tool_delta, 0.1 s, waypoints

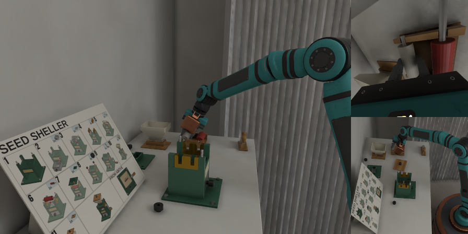R 56 411 1210, -41 91 10, 88 42 -23, 34. Camera 446, 0 25 97, 100 -1 0

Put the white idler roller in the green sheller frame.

R495486468500500501466
